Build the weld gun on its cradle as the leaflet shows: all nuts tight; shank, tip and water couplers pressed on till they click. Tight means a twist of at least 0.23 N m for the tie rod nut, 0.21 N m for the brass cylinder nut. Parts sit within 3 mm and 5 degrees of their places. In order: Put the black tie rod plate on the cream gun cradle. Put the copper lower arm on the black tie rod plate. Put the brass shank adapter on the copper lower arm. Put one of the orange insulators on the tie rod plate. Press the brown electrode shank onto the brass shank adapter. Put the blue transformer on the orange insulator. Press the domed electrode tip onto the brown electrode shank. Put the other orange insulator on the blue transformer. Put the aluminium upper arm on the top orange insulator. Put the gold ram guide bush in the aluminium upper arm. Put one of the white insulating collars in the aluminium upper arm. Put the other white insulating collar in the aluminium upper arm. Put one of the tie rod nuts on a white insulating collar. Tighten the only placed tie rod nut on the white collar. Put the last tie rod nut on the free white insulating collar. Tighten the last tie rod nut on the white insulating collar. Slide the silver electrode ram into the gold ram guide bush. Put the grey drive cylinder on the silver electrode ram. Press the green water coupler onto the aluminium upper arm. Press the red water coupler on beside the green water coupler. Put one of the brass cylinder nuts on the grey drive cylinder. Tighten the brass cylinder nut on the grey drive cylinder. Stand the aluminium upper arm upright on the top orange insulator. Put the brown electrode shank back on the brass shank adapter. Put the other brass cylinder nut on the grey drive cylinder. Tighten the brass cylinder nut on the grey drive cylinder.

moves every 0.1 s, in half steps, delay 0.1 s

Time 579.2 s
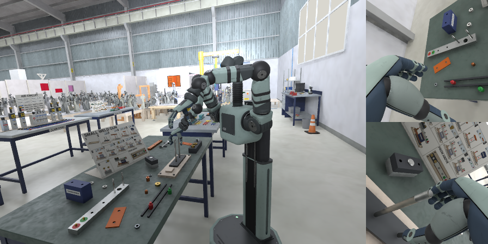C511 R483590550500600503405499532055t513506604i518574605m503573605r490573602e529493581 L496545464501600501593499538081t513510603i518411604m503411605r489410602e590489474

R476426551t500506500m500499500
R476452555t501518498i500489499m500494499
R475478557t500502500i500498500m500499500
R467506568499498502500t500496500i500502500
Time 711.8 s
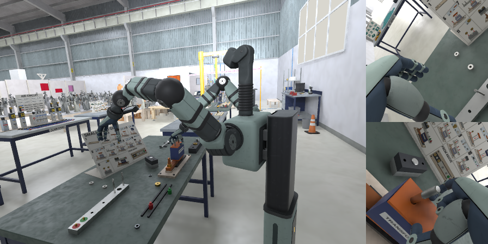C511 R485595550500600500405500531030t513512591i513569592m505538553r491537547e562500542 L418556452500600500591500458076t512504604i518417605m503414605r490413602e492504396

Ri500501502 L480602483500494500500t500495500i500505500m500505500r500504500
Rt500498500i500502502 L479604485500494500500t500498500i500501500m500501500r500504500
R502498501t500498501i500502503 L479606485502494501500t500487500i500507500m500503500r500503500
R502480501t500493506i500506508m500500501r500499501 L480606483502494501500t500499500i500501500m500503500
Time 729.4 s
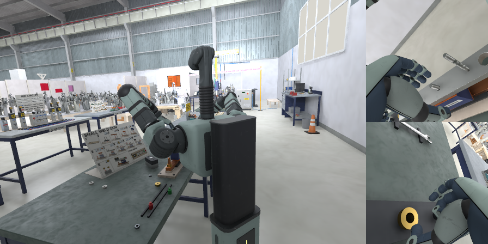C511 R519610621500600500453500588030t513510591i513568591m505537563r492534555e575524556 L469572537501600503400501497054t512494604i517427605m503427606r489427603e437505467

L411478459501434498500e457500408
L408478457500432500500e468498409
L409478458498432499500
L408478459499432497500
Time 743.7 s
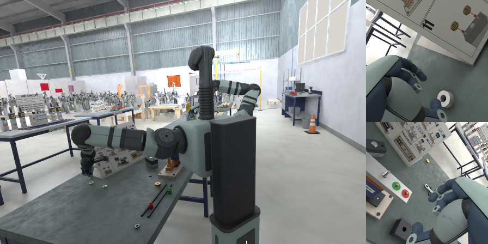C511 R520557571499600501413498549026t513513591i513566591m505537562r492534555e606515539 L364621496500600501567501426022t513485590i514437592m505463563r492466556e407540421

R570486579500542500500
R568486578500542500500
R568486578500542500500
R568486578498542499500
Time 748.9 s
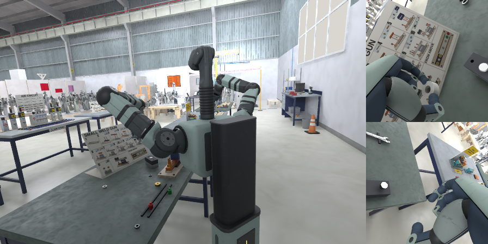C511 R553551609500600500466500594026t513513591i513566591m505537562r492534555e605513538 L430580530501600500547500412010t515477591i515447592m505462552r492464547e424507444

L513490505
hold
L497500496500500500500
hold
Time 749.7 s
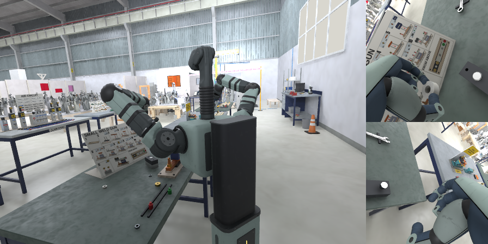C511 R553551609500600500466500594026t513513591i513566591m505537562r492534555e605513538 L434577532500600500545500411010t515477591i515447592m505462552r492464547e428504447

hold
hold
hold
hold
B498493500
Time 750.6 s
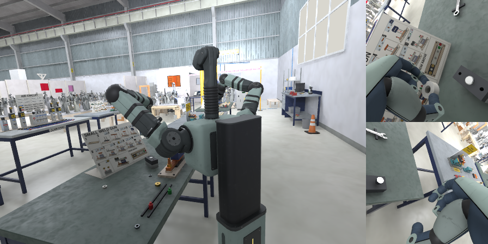C511 R561550611500600500465500594026t513513591i513566591m505537562r492534555e612513540 L442578534501600500545500411010t515477591i515447592m505462552r492464547e435504449

B481446499
B481445499
B483449499
B485457499
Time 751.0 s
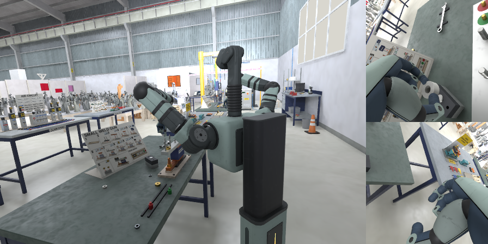C511 R588551617499600500466500594026t513513591i513566591m505537562r492534555e636513545 L469577540500600500545500411010t515477591i515447592m505462552r492464547e459504455

B489466499
B493478500
hold
hold
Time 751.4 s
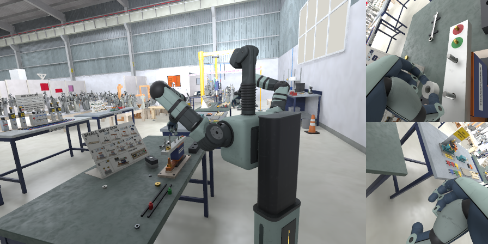C511 R602551620499600500466500594026t513513591i513566591m505537562r492534555e652513549 L482577544500600500545500411010t515477591i515447592m505462552r492464547e474505459

hold
hold
hold
hold
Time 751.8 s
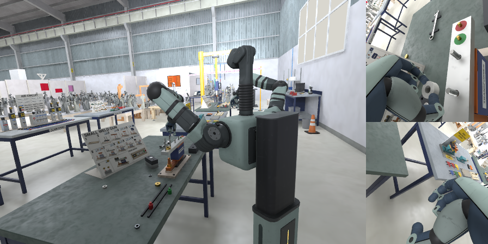C511 R600550620500600500466500594026t513513591i513566591m505537562r492534555e652513549 L480578543501600500545500411010t515477591i515447592m505462552r492464547e474505459

hold
hold
hold
hold
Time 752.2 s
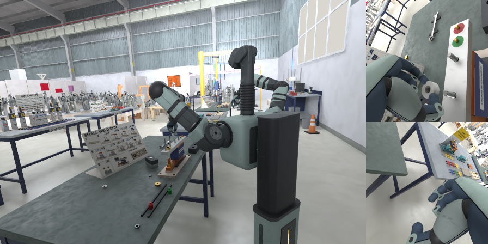C511 R601551620500600500466500594026t513513591i513566591m505537562r492534555e652513549 L481577543500600500545500411010t515477591i515447592m505462552r492464547e475504459

L505516498500498500500
L510530498
L505522498500498500500
L501506498
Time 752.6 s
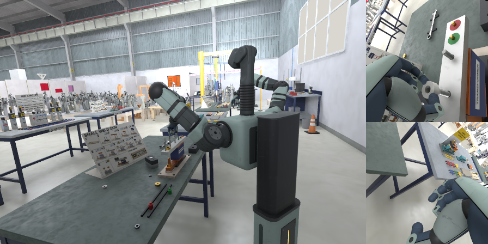C511 R601551620500600500466500594026t513513591i513566591m505537562r492534555e652513549 L482582543500600500546500411010t515477591i515447592m505462552r492464547e474505461

hold
hold
L499506497
L501512498
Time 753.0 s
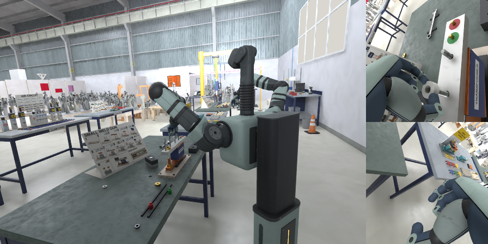C511 R601551620500600500466500594026t513513591i513566591m505537562r492534555e652513549 L482582543500600500546500411010t515477591i515447592m505462552r492464547e474505461

L501514498499500502500
L499510497
L499508497
L499508497
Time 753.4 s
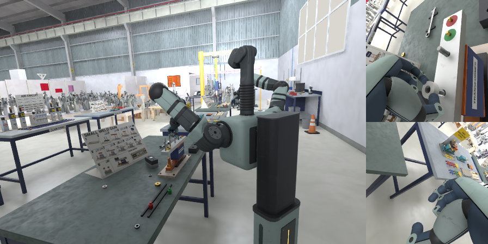C511 R601551620500600500466500594026t513513591i513566591m505537562r492534555e652513549 L482585544499600499546500411010t515477591i515447592m505462552r492464547e474506463

hold
hold
hold
L499510497
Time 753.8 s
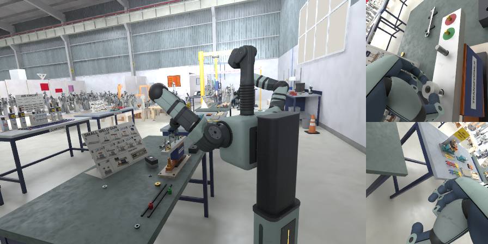C511 R601551620500600500466500594026t513513591i513566591m505537562r492534555e652513549 L482586544500600499546500411010t515477591i515447592m505462552r492464547e474506463

L499522497
L499524497
L499518497
L500510496
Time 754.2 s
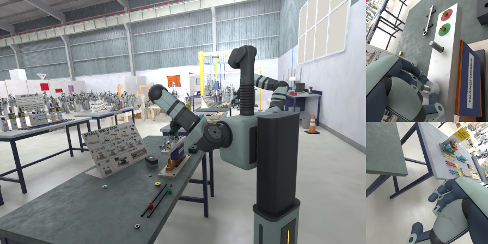C511 R601551620500600500466500594026t513513591i513566591m505537562r492534555e652513549 L482590544500600499546500411010t515477591i515447592m505462552r492464547e473508464

hold
hold
Lt499496498i501505498
Lt500499499i500502499
L499500497t500501500i500499500
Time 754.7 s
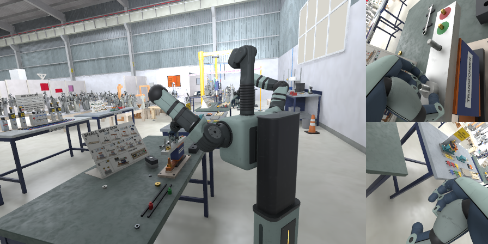C511 R601551620500600500466500594026t513513591i513566591m505537562r492534555e652513549 L482591543500600499546500411010t514477591i515446592m505462552r492464547e473508465

hold
Lt500502500
L499494497i500499500
L499472497t500504500i500497500
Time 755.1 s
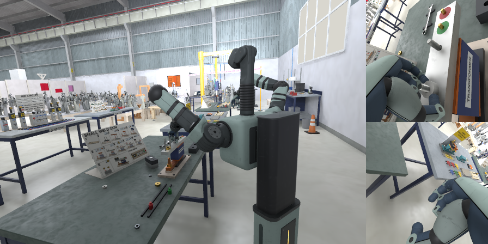C511 R601551620500600500466500594026t513513591i513566591m505537562r492534555e652513549 L482591543500600499546500411013t515479591i515445592m505462552r492464547e473508465

L497448496t500502500m500500501
L487426486502498501500t499504500i499495500m500501504r500501503
L472416476502494501500t499505500i499494499m500500505r500502505
L455420465500492500500t499503500m500500505r500502505e497490445
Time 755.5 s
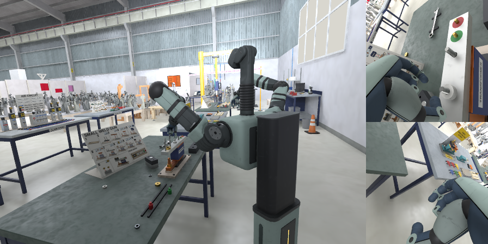C511 R601551620500600500466500594026t513513591i513566591m505537562r492534555e652513549 L480578542499600500547501412018t514483591i514440592m505463555r492465549e475505460

L441436458500490500500m500500505r500501505
L437468456500490500500i500499500m500500504
L435500455500490500500m500500503
L431528451500488500500m500500502r500499501
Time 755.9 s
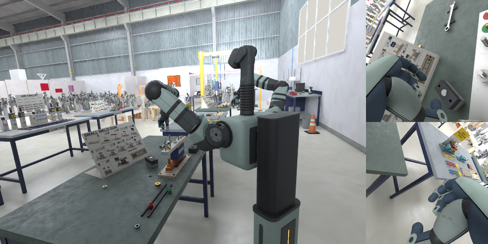C511 R601551620500600500466500594026t513513591i513566591m505537562r492534555e652513549 L467568534499600500553501416023t513485591i514437591m505463561r492467554e473504447

L424546447500488500500
L420552445500488500500r500500501
L418554444500486500500
L419554443500486500500e467560458
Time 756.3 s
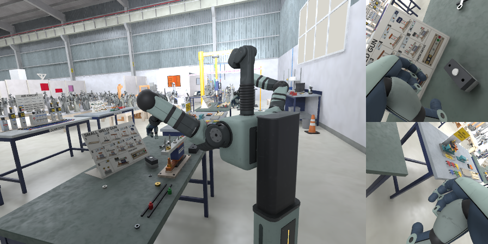C511 R601551620500600500466500594026t513513591i513566591m505537562r492534555e652513549 L450578523500600500561500421023t513485591i514437591m505463562r492466555e466512437

L421554444500488500500e472560458
L420554445500488500500e479556462
L422552446501486503500
L422554446501486503500
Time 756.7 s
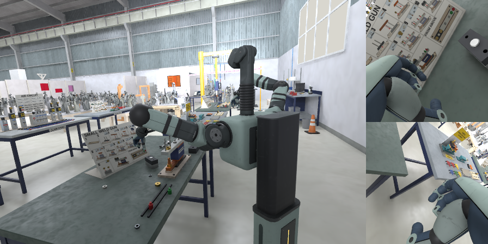C511 R601551620500600500466500594026t513513591i513566591m505537562r492534555e652513549 L433590511500600500568500427023t513485591i514437591m505463562r492466556e461525428

L420552445500486500500
L420554445500486500500
L420554445502488501500
L420552445500488500500
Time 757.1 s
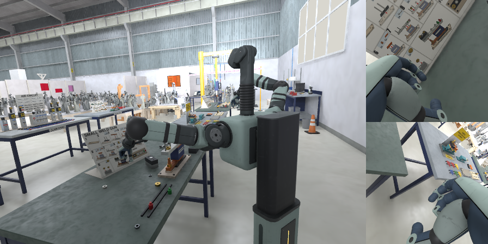C511 R600550620500600500466500594026t513513591i513566591m505537562r492534555e652513549 L415602499500600500576500435023t513485591i514437591m505463562r492466556e458536421

L422552446499486502500
L424552447501486503500
L424552447502488501500
L434544453500490500500
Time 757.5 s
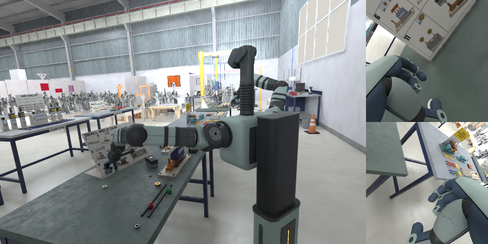C511 R600551620500600500466500594026t513513591i513566591m505537562r492534555e652513549 L397614487500600500582500442023t513485591i514437591m505463562r492466556e457542420

L450532463499492502500
L473516482
L494504495502498501500
hold
